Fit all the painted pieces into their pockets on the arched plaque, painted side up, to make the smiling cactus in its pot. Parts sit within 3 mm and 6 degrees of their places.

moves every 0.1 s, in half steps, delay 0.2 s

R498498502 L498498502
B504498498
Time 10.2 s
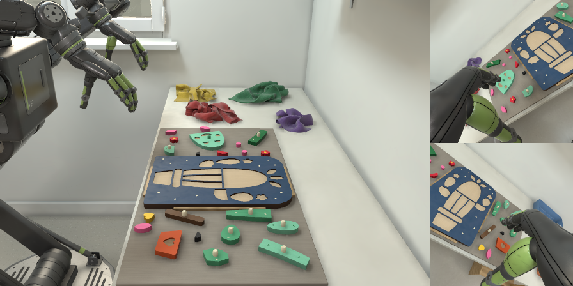C525 R438581477499600499600501497096t515488623i521606624m504606625r487607622l472604602e353522432 L432579561500600499400500502096t515512623i521394624m504394625r487393622l472396602e410540638

B513495493
B525489487
B537484481
B546480477
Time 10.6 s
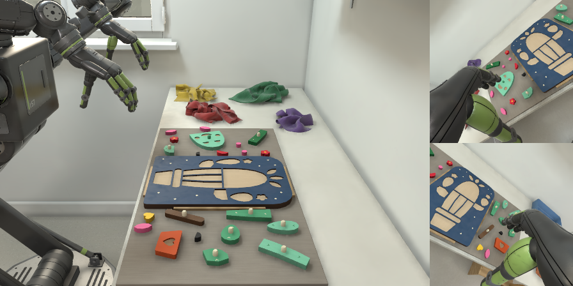C525 R439580475500600499600500496096t515488623i521606624m504606625r487607622l472604602e354522431 L434579559501600499400501504096t515512623i521394624m504394625r487393622l472396602e413540636

B552477474
B554475472
B553475472
B549478474
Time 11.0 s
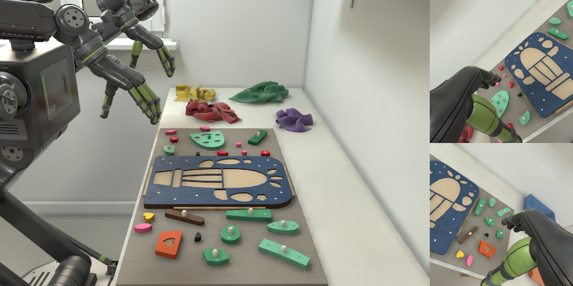C525 R457581458499600499599501489096t515488623i521606624m504606625r487607622l472604602e366522422 L458579542500600499401500511096t515512623i521394624m504394625r487393622l472396602e438540622

B543481477
B534485482
B523490488
B511496495
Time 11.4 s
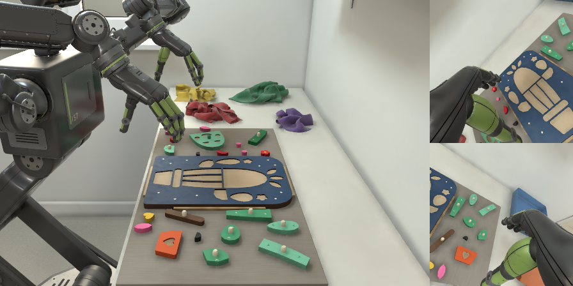C525 R470581438499600500598501481096t515488623i521606624m504606625r487607622l472604602e377522410 L478579522500600499402500518096t515512623i521394624m504394625r487393622l472396602e465540604

hold
hold
hold
L505502496
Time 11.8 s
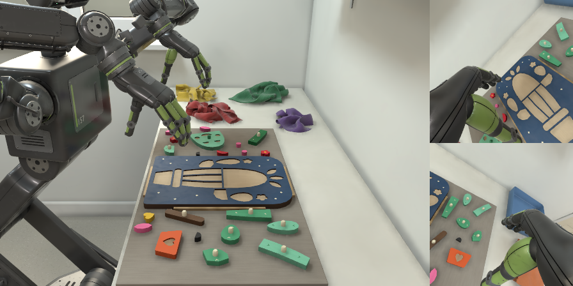C525 R472580436500600500598500480096t515488623i521606624m504606625r487607622l472604602e380522406 L480579520501600499402501520096t515512623i521394624m504394625r487393622l472396602e472540599

hold
hold
hold
hold
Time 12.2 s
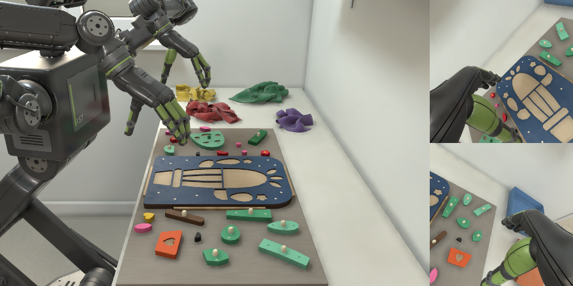C525 R473581435499600500598501480096t515488623i521606624m504606625r487607622l472604602e380522406 L481579519500600499402500520096t515512623i521394624m504394625r487393622l472396602e473540598

hold
hold
R501498504504502499500
R502496506512506498500
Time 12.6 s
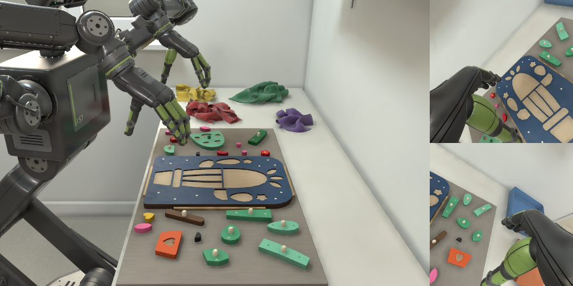C525 R472581435499600500598501480096t515488623i521606624m504606625r487607622l472604602e380522406 L481579519500600499402500520096t515512623i521394624m504394625r487393622l472396602e473540598

R501496508519510495500
R500494513523514493500e489508493
R502490516529518493500e487508494
R505486519538520492500e488514490
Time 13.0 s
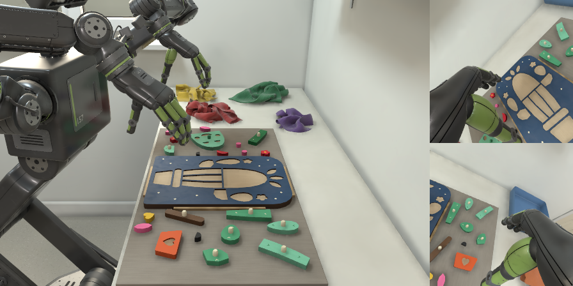C525 R473580437503599512596500473096t515488623i521606624m504606625r487607622l472604602e379524405 L481579519500600499402500520096t515512623i521394624m504394625r487393622l472396602e473540598

R507484519546524491500e485520484
R509480518553528493500e483522483
R510474520559530493500e483526483
R511468519564532493500e482530481
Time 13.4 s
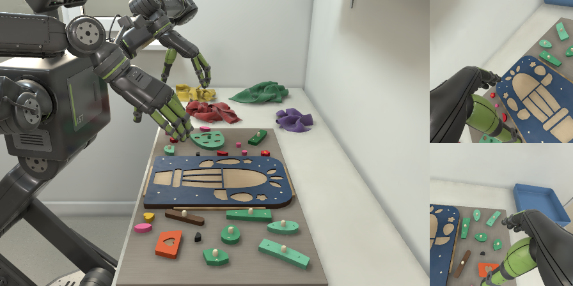C525 R475577442512591539591505459096t515488623i521606624m504606625r487607622l472604602e376526403 L481579519500600499402500520096t515512623i521394624m504394625r487393622l472396602e473540598

R513462518571532495500e482532479
R514454514577534495500
R514448508584536496500
R515446501592534500500
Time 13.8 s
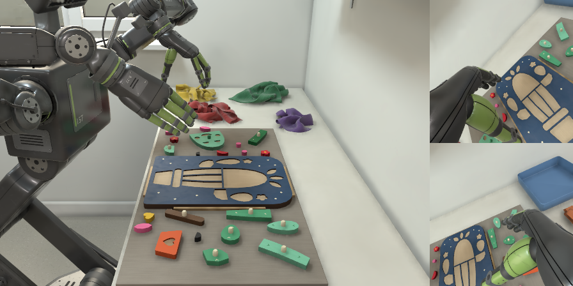C525 R479567447534555577578530445096t515488623i521606624m504606625r487607622l472604602e371534397 L481579519500600499402500520096t515512623i521394624m504394625r487393622l472396602e473540598

R514442493598532504500
R515440484603530506500
R514442475606528509500e493550477
R515446465611526512500e495554476
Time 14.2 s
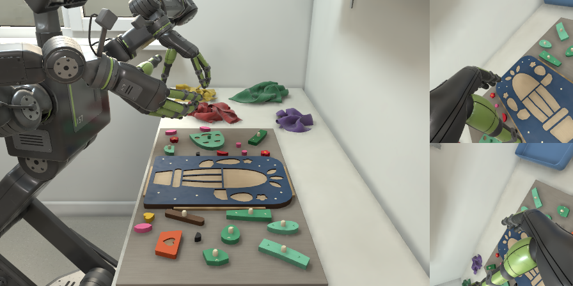C525 R483553445555494583564567463096t515488623i521606624m504606625r487607622l472604602e369544392 L481579519500600499402500520096t515512623i521394624m504394625r487393622l472396602e473540598

R514452456616522514500e500556477
R513462450619516515500e503556480
R515474448621512516500e507556480
R516486445623506520500
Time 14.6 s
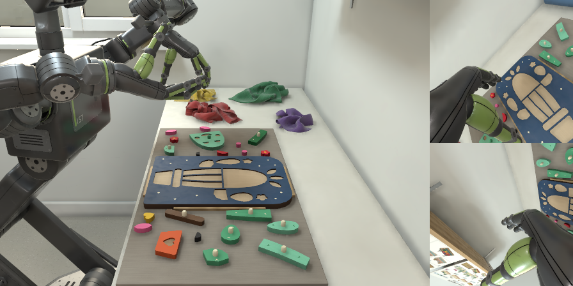C525 R487542436569446549555582513096t515488623i521606624m504606625r487607622l472604602e368553388 L481579519500600499402500520096t515512623i521394624m504394625r487393622l472396602e473540598

R517498449625502519500
R518512452625498519500e523552487
R521524460625494519500e526550488
R523532470622492518500e532552488
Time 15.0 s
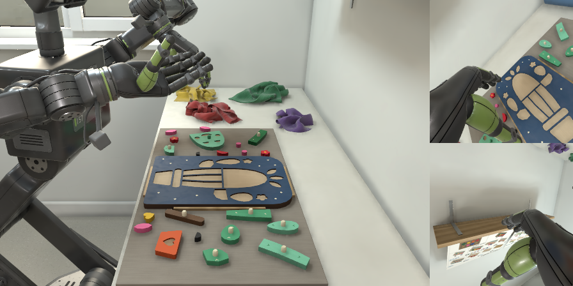C525 R491540421579440486548545576096t515488623i521606624m504606625r487607622l472604602e371566384 L481579519500600499402500520096t515512623i521394624m504394625r487393622l472396602e473540598

R526540478622492518500e537552490
R531548486623490520500e541552491
R536558493623490520500e549550494
R540566500623496520500e557548498
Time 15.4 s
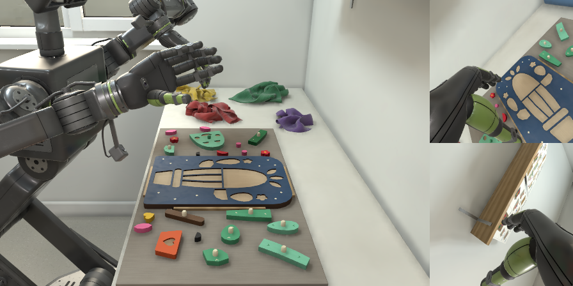C525 R497550413586484452542469586096t515488623i521606624m504606625r487607622l472604602e377577382 L481579519500600499402500520096t515512623i521394624m504394625r487393622l472396602e473540598

R544576514622500523500e567546503
R547582527619502526500e576542508
R543588541612504531500e577536512
R538592556603508534500e581528517
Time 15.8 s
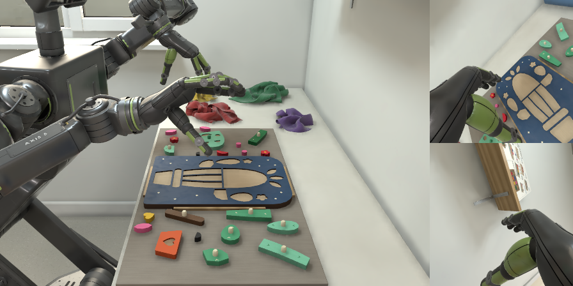C525 R506568414585540466550418529096t515488623i521606624m504606625r487607622l472604602e390588382 L481579519500600499402500520096t515512623i521394624m504394625r487393622l472396602e473540598

R533590565589514539500e584524520
R526586565567516543500e584518524
R519584557545514545500e577516529
R514578548523512545500e574508532
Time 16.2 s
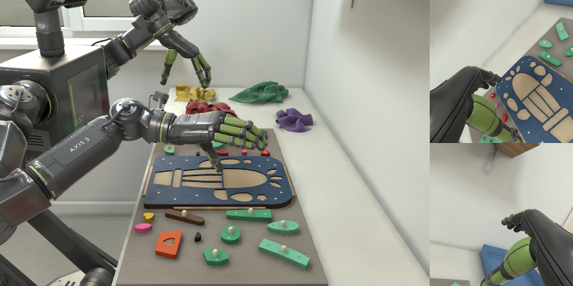C525 R514590427568573503570437467096t515488623i521606624m504606625r487607622l472604602e408595385 L481579519500600499402500520096t515512623i521394624m504394625r487393622l472396602e473540598

R507570540504508545500
R501562536493502545500
R497554531490498542500
R493544528489496538500
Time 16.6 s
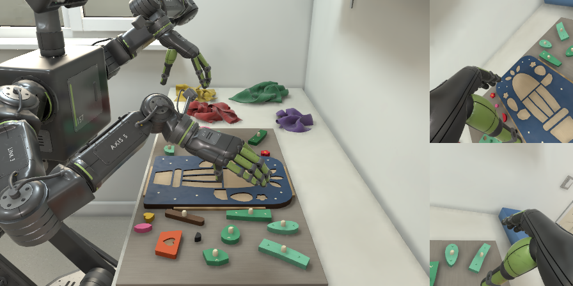C525 R516608438540591511583469453096t515488623i521606624m504606625r487607622l472604602e424597391 L481579519500600499402500520096t515512623i521394624m504394625r487393622l472396602e473540598

R490534525487494533500
R488528524489494528500
R488520519491494522500
R490514514492494518500
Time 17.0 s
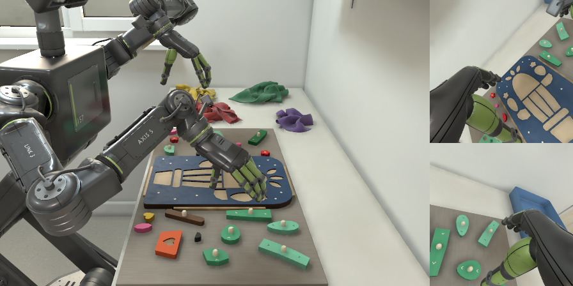C525 R514618444513599504590490458096t515488623i521606624m504606625r487607622l472604602e434597398 L481579519500600499402500520096t515512623i521394624m504394625r487393622l472396602e473540598

R491508510494496513500
R494504507496498508500
R497500503
hold
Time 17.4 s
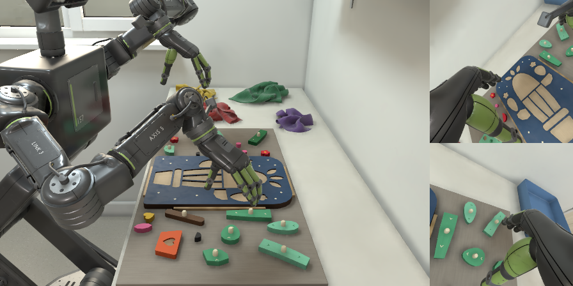C525 R511622446500600499592500461096t515488623i521606624m504606625r487607622l472604602e439596401 L481579519500600499402500520096t515512623i521394624m504394625r487393622l472396602e473540598

hold
hold
hold
R496496501
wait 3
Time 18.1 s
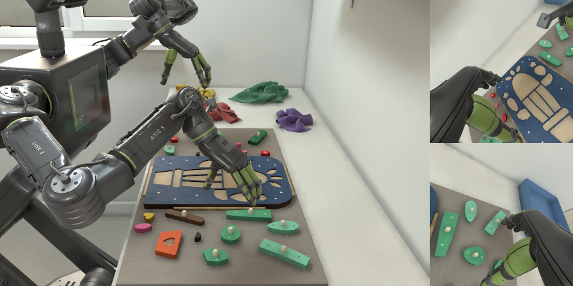C525 R511621446500600499592500462096t515488623i521606624m504606625r487607622l472604602e440596402 L481579519500600499402500520096t515512623i521394624m504394625r487393622l472396602e473540598

hold
Li499500500m500513500r500505501
Li497500500m500539491r500528499l501515506
Li495500500m501556468r501559478l505546502
Li495500500m502544454r502557452l507562477
Lm502520462r503531449l505545454
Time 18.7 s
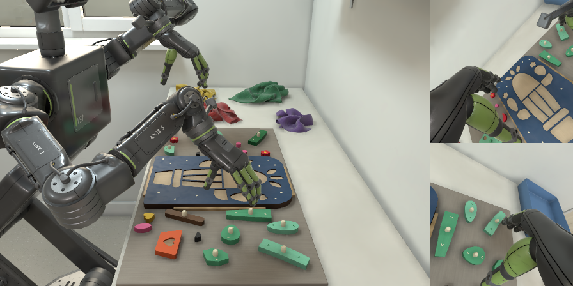C525 R511621446500600499592500461096t515488623i521606624m504606625r487607622l472604602e440596402 L481579519500600499402500520088t515512623i519394624m504424620r487414622l473406607e473540598

Ll502516461
Lm500501494l500500480
hold
Lr500500499
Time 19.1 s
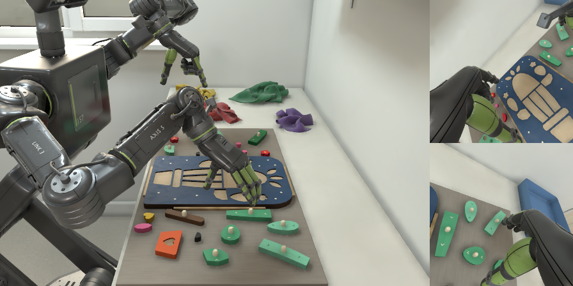C525 R511621446500600499592500461096t515488623i521606624m504606625r487607622l472604602e440596402 L481579519500600499402500520072t515512623i515395624m506456576r490460568l478462564e473540598

Ll501500498
Ri499500500m500493500r500499500
Ri497500500m500467494r500480501l501492504
Ri495500500m501445473r501448487l503463506
Rm502451457r502438457l507439486
Ri497500500m502474462r502461448l506448460
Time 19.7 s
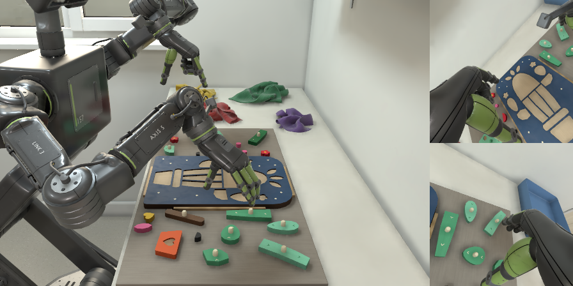C525 R511621446500600499592500461096t515488623i520606624m504593625r487600622l472602603e440596402 L481579519500600499402500520072t515512623i515395624m506456575r490460566l479461560e473540598

Rm501493480r502488463l504476457
Rm500498493r501499488l500497472
Rm500500495r500500498l500500492
Rr500500498l501500498
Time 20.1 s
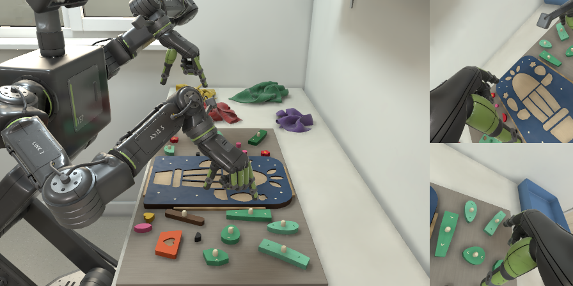C525 R511621446500600499592500461071t515488623i515605624m506544579r490540570l479538567e440596402 L481579519500600499402500520072t515512623i515395624m506456575r490460566l479461560e473540598

Rt500502500i500496501r500501497l500501498 Lt500498501i500504501
R498498501500506500500t500512501i500484501r500500497 L506498511500504500500t500488502i500517502
R499498503500512500500t500516501i500484501 L517498523500512500500t500488501i500517501
R500504504502522499500t500515501i500488500 L538498545500526500500t500488500i500513500
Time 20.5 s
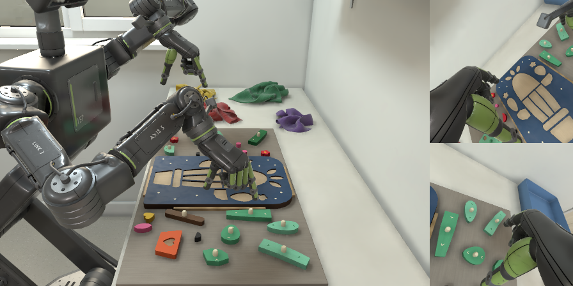C525 R511621446500600499592500462070t515488623i515604624m506544575r490540568l479539561e440596402 L481579519500600499402500520071t515512623i515396624m506456575r490460566l479461560e473540598

R500514506503532501500t500513500i500488500 L560498569498538501500t500493500i500511500
R500530504501530502500t500513500i500487500 L574498588498546501500i500513500
R500544504500518500500t500512500i500488500 L580498594500550500500t500496498i500512500
R500552500499508498500t500511500i500488500 L580498594500552500500t500491500i500512500e455558568
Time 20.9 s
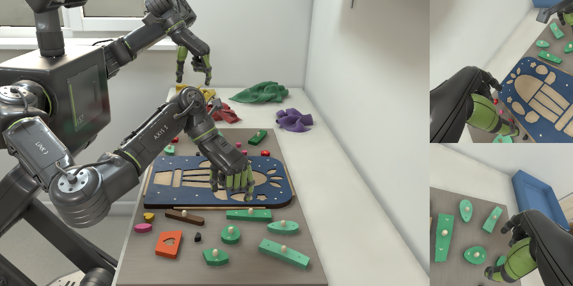C525 R511623447499600500585501447042t515507625i515585625m506544575r490540566l478539560e442597405 L490579528500600499407500537045t515496626i515416625m506456575r490460566l479461560e470550612

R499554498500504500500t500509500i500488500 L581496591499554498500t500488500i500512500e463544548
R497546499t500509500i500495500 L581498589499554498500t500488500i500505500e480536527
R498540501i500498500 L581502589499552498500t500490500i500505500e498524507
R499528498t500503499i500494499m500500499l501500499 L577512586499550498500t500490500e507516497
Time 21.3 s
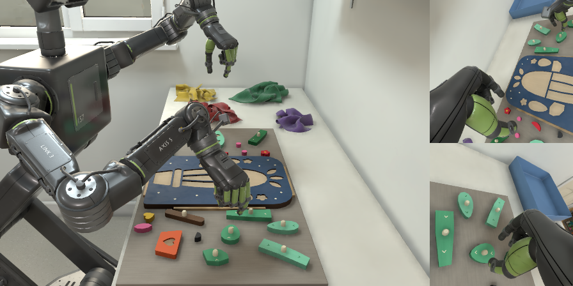C525 R511634447499600500579501439020t515521624i515568626m506544575r490540566l478539560e442603406 L508579550499600499427500569029t515488625i515431626m506457575r490460566l479461560e461563627

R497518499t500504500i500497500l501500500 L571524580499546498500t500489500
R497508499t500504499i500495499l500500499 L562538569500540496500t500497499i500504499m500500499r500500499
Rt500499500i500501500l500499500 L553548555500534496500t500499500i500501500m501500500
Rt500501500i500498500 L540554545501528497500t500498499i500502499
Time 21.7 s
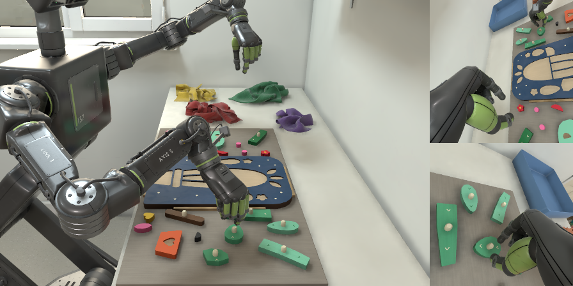C525 R511642447499600500579501439010t515528624i515563625m506544574r490540566l479539560e441606406 L527584571499600498460501592012t515474625i515436626m506457575r490460566l479461560e463569627

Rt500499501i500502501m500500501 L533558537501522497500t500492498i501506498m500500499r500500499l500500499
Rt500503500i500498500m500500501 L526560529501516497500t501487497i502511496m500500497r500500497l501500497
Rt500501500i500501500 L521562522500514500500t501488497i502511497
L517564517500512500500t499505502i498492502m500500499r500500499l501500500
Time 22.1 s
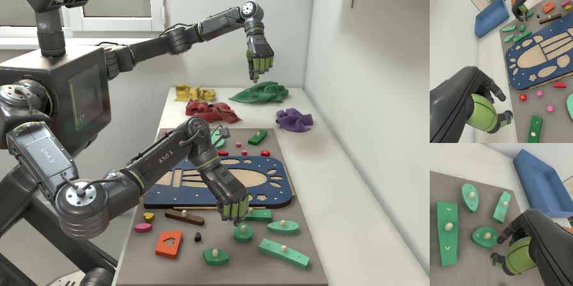C525 R511642447499600500579501439009t515529624i516562625m506544574r490540566l479539559e441606406 L535595581500600499477501597008t515471623i516440624m507457574r490460565l479461559e467572624

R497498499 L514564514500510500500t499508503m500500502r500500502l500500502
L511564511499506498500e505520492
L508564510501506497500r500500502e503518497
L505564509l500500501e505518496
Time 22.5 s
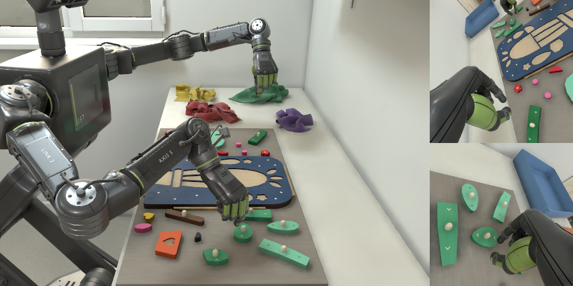C525 R511642447499600500579501439008t515530624i516563625m506544575r490540566l479539559e440606406 L540610585500600499486501599005t515468624i516439625m507457572r490460564l479461558e469578622

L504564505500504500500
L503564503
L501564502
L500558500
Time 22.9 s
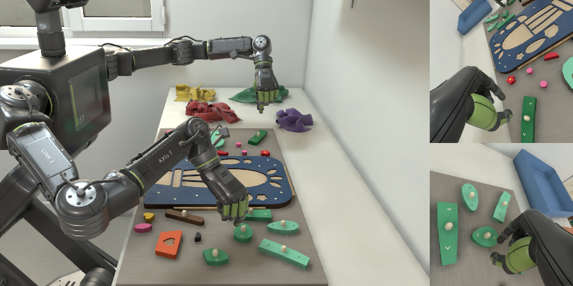C525 R511642447499600500579501439008t515530624i516563625m506544575r490540566l479539559e441606406 L542627588500600499490501600009t515471624i515436625m507457574r490460566l478461560e470584620

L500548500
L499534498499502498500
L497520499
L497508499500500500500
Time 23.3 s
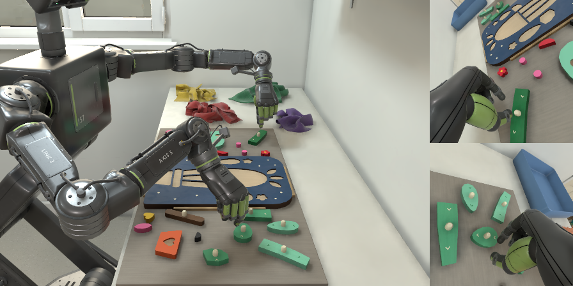C525 R511642447499600500579501439008t515530624i516563625m506544575r490540566l479539559e441606406 L542638588500600499491501600009t515471625i515436625m507457574r490460566l478461560e470588620

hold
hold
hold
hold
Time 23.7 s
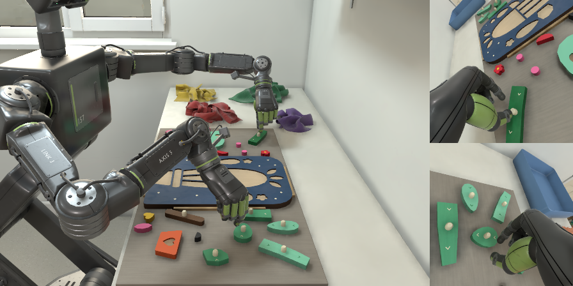C525 R511642447499600500579501439008t515530624i516563625m506544575r490540566l479539559e441606406 L542641588500600499491501600009t515471625i515436625m507457574r490460566l478461560e470589619

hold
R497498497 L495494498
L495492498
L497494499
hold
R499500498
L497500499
